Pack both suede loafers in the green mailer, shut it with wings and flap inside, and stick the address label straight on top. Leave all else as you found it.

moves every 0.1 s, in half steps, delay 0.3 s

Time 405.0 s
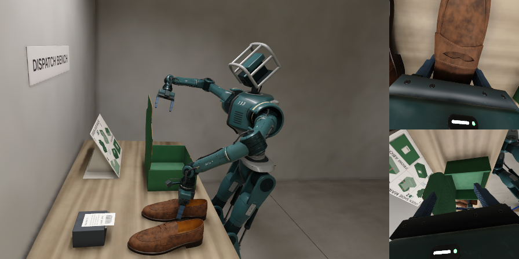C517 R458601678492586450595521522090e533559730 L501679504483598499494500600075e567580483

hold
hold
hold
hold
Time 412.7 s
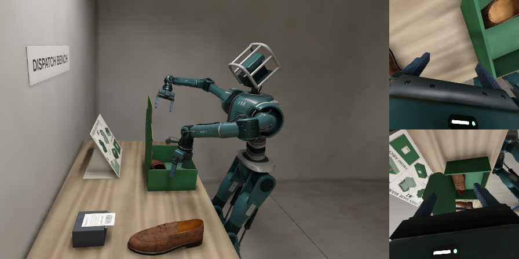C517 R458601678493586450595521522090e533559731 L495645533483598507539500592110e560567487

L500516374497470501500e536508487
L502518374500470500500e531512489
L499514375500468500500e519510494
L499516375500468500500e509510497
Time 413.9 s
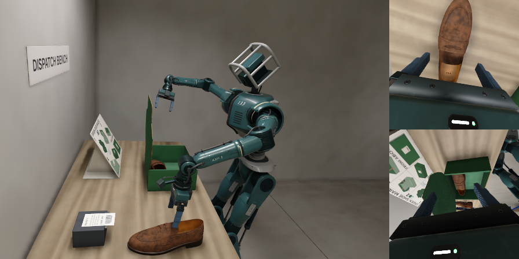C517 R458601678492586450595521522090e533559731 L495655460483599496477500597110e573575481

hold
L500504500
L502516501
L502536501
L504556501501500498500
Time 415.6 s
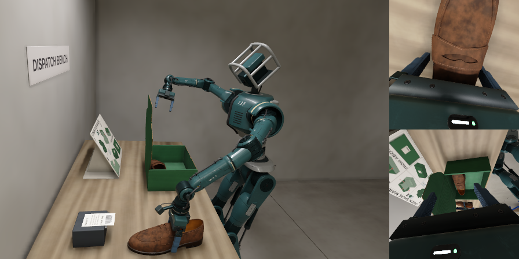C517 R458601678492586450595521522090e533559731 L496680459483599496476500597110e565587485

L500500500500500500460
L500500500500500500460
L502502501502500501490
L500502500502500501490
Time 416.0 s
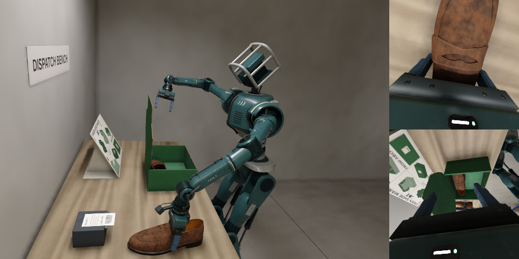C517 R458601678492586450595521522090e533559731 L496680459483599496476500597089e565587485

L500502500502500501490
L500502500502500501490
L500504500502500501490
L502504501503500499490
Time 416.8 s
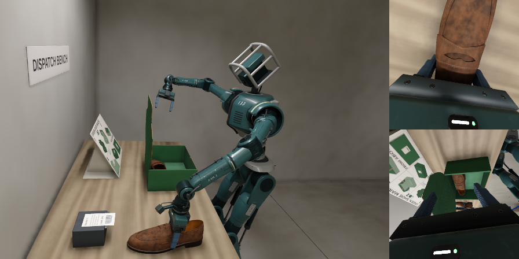C517 R458601678492586450595521522090e533559731 L496679459483598495476501597073e565587485

L501482503
L508456503
L520432504499500502500
L540414513499502502500
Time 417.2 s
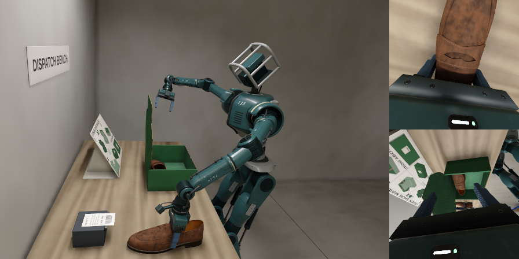C517 R458601678492586450595521522090e533559731 L496679459483598495476501597072e566587485

L554408527500506500500
L559414551500514500500
L554422577502522501500
L548432596502530501500
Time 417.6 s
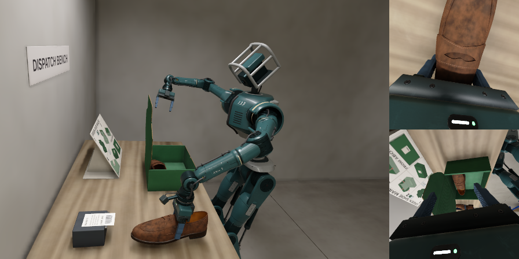C517 R458601678493586450595521522090e533559731 L501667460483599496477500597072e575579480

L540440608500536500500
L527452615500536500500
L513464618502536501500e506490502
Re500498500 L495478623502534501500e470486501
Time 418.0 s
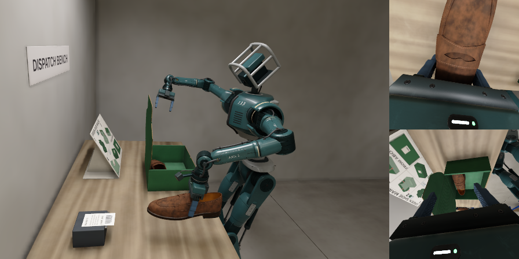C517 R458601678493586450595521522090e533559731 L513651475483599499492500600072e594574477

L479490626500534500500e437484504
L470496627500534500500e422488508
L470496627502534501500e410488516
L472498628502532501500e406488521
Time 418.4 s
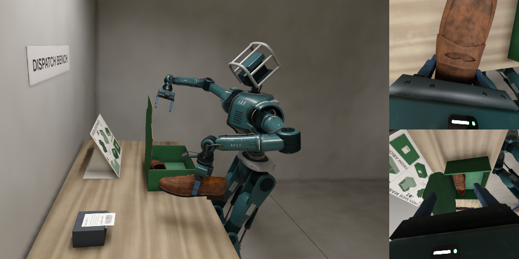C517 R458601678492586450595521522090e533559731 L516643499483598503517500599072e596572477

L470496627502532501500e399488532
L471498625502532501500e398490540
L471498625502532501500e400494547
L471496625502532501500e401496557
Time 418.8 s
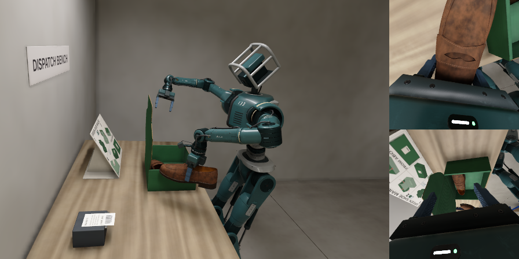C517 R458601678493586450595521522090e533559731 L510643527485599507541500591072e577569480

L471496625501534503500e404498567
L472498621501540503500e413500572
L474496616502546501500e422502575
L476496608500552500500e430508578
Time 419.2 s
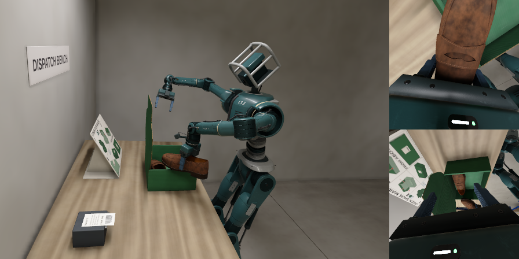C517 R458601678492586450595521522090e533559731 L504643554487599510561500579072e555568490

L478496602500556500500e441506575
L479498601502558501500e449510576
Re500502500 L482498593502552501500e456512574
L487494571502540501500e470506558
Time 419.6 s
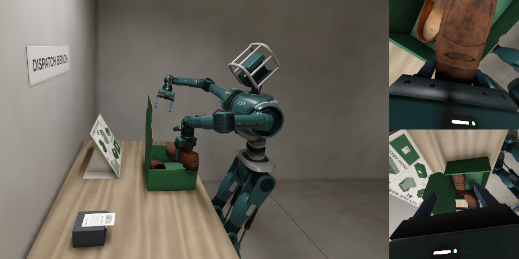C517 R458601678492586450595521522090e533559731 L499643579491599514584500554072e537568507

Re500492500 L492496544502526501500
L496498520502514501500
hold
hold
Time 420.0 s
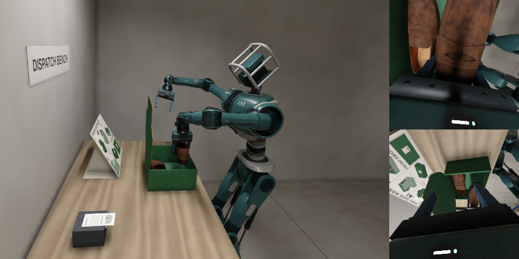C517 R458601678492586450595521522090e533560730 L495643598497599517598499519072e527570523

hold
L500504500
L500516500
L500534500
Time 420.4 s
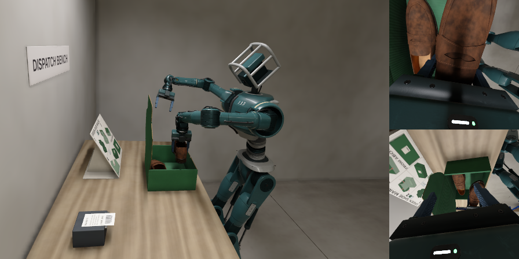C517 R458601678493586450595521522090e533559730 L494643601498598517599500512072e526570525

L498550499
L500564500
L500570500
L501570498
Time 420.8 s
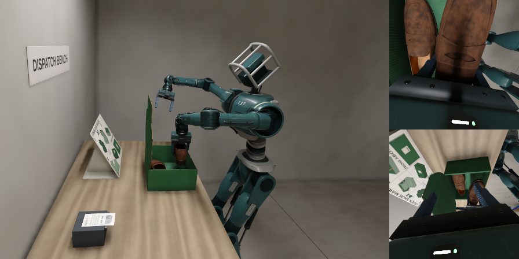C517 R458601678492586450595521522090e533559730 L494647601498598517599500513072e526573525

L503570499
L502564501
L502558501
L500544500
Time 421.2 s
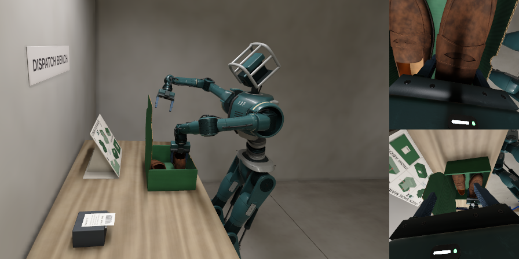C517 R458601678492586450595521522090e533559731 L494662601498598517599500513072e526582527

L501534498e499514510
L501522498
L500510500
L500502500
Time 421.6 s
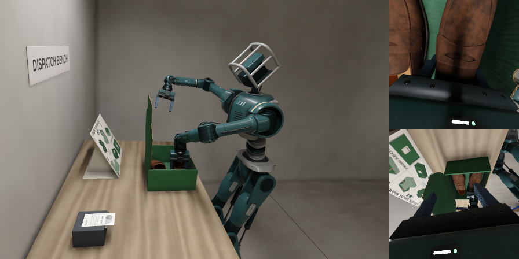C517 R458601678492586450595521522090e533559731 L494675601498598518599500513072e526590530

L500500500
hold
hold
L500498500
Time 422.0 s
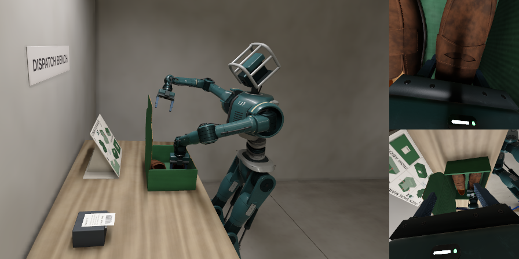C517 R458601678492586450595521522090e533559730 L494679600498598518599500513072e526591531

hold
L500498500500500500500
hold
L500500500500500500515
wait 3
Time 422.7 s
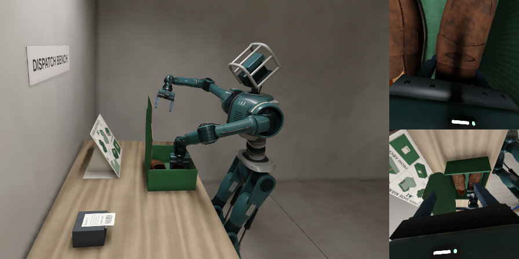C517 R458601678492586450595521522090e533559730 L494679601497598518599500513073e526591530

L500496500
L502486501
L500468500498500499500
L500446500
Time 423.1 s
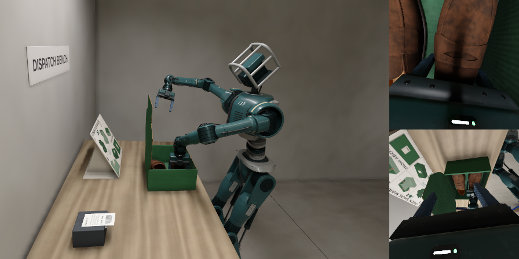C517 R458601678492586450595521522090e533559730 L494679601498598518599500513087e526591531

L500424500
L499404497e501444477
L500396487502498501493e507434466
L499402464504496501500
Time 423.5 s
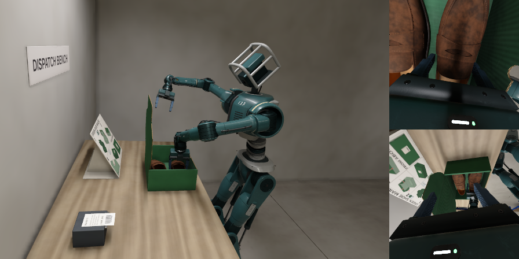C517 R458601678492586450595521522090e533559730 L494670601498599517599500513087e526587529

L499416439508494501500
L498432411510490501500
L499444394512488502500
L499450390512488502500e576480405
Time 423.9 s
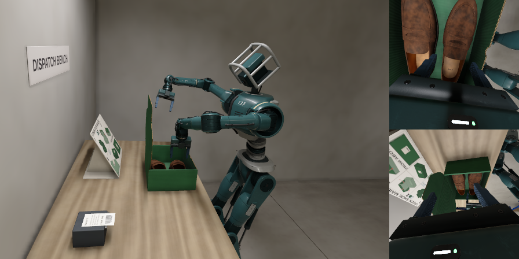C517 R458601678493586450595521522090e533559730 L494647593496598520599501515080e529573518

L498450387511488504500e581480415
L498450387511488504500
L499448388514488503500
L497450389512488502500
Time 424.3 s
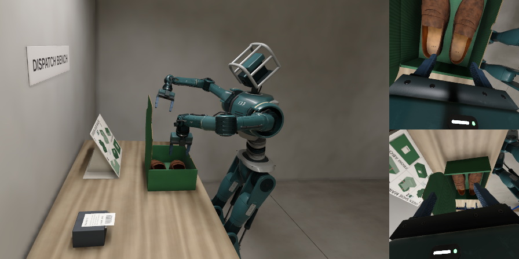C517 R458601678492586450595521522090e533559730 L494636573493596527597501523080e541570502

R494502498 L493450390511488504500
R482508496 L481452392511488504500e558494471
R463516492 L465458396510488501500
R438528483500502500500 L447464406510490501500
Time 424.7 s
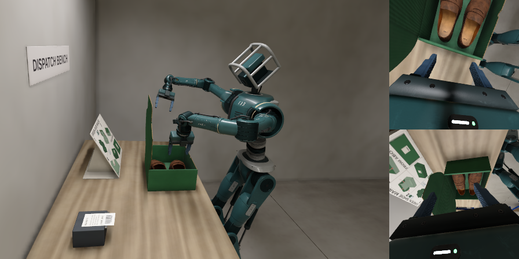C517 R458601678492586450595521522090e533559730 L493625549487593535595501532080e559569487

R423532478 L436472422508492503500
R423528477 L430484445506494502500
R436518477 L437494468
R456510481 L451502488
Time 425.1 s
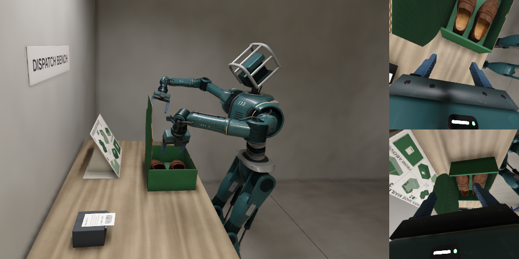C517 R448605675492586450596521521090e526558726 L484616528482589542592500539080e567568483

R474504489 L469504498e473494516
hold
hold
hold
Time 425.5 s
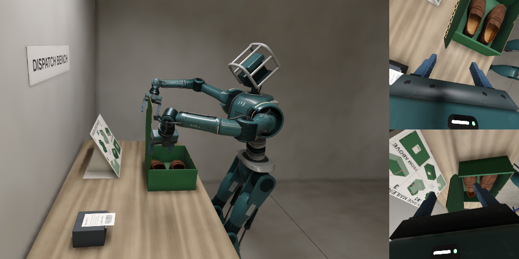C517 R436609671492586450596521521090e514559714 L472615522481588543591499541080e558569488

R500500500
R501502498 L497500501
R503504492 L496502507
R508510484 L495506515
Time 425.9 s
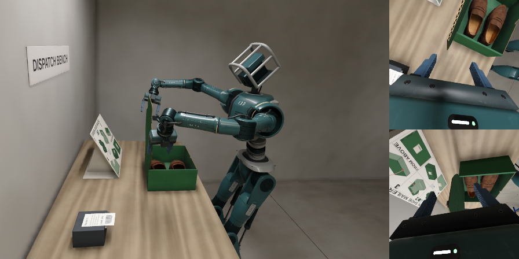C517 R435609671492586450596521521090e513559713 L472615522481588543591500541080e557568489

R511518472 L491510527
R516524465e501498503 L487510534
R517526461e502494501 L486512535
R516522465e500498500 L487512532
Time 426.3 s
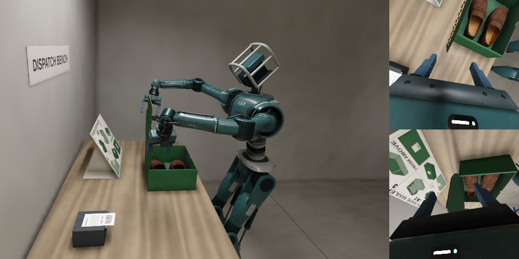C517 R437611667492586450596521521090e514559714 L470616525481588543591500541080e555569490

R511516472 L490508522
R508508484 L493504515
hold
hold
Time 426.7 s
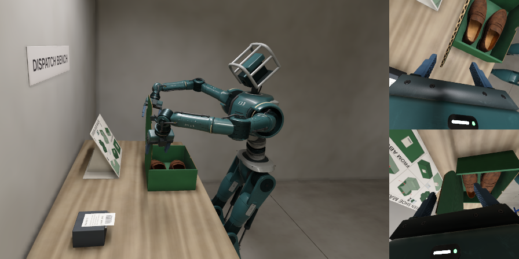C517 R440615660492586450596521521090e514558714 L468619531481588543591500541080e552569491

R500500500 L501500498500500500460
L501500498500500500460
L500500500500500500460
L500500500500500500460
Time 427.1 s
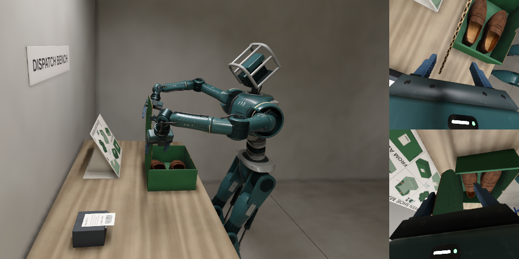C517 R440616659492586450596521521090e514559714 L467619532481588543591500541080e551570492

L500500500500500500460
L500500500500500500460
R500500500502498501500 L500500500500500500460
L500500500500500500465
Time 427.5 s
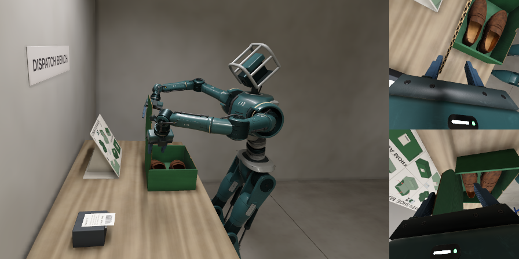C517 R440616659492586450596521521090e514559714 L467619532481588543591500541049e551570492

R500500500500500500500
hold
hold
hold
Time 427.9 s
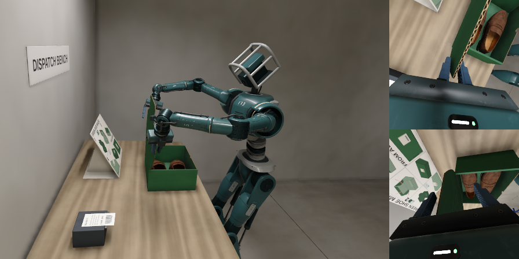C517 R440616659492587451595521522090e514558714 L467619532481588543591500541013e551570492

hold
hold
R508500503 L506500502500490500500
R516500503498500499500 L513500506500480500500
R530498506494498498500 L523500514500468500500
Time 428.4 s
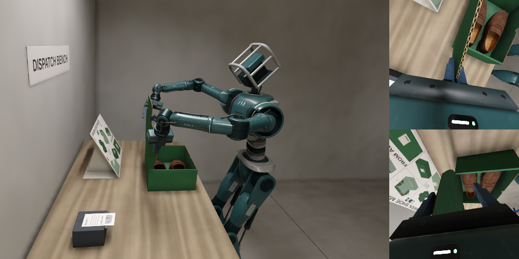C517 R440616659492586450595521521090e514559714 L467619533481588543591500541002e551570492

R540498505491498497500 L529500520500458500500
R547500505488498498500 L531500527501450498500e536478480
R548500501486496497500 L530500531501446498500e525472489
R549500498485496495500 L527498534501446496500
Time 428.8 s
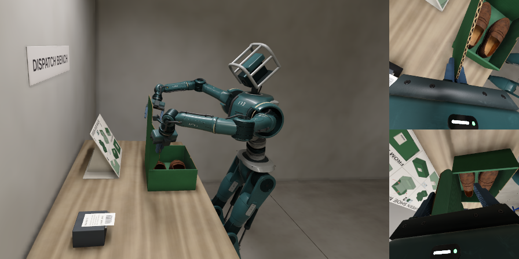C517 R445616660493585448595521521090e516559717 L471619534473588539583501556002e556569489

R549500491485496495500 L524498535501446496500
R547500484484496497500 L521498537501446496500
R547500478484496497500 L518498540501446498500
R545500473485496495500 L513498542501446498500
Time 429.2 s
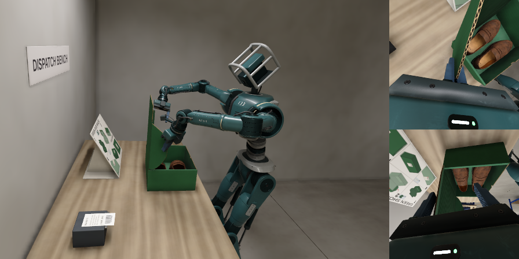C517 R455616660496579439596521521090e524562724 L477619541460588526556501583003e562564486

R542500468485496495500 L511496544501448498500
R538500462484494497500 L504496544501448498500e446476543
R535500459486494497500 L502496545501448498500e440474552
R527500456489496496500 L498498544501450498500e441478556
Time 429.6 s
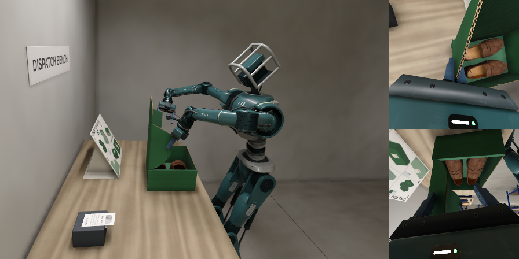C517 R464616655499572431596521520090e529565729 L481619550453588509519500598002e558560489

R521500456491498497500 L495498540500454500500
R514498465492498499500 L496498532500466500500
R510500478 L497498522500478500500
R506500489 L500498513500490500500
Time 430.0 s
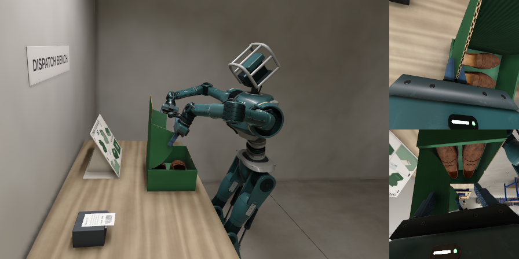C517 R471616647503565424596520521090e530567730 L481619558454588491481500598002e546556499

hold
hold
hold
R511506499 L508504503498502506500
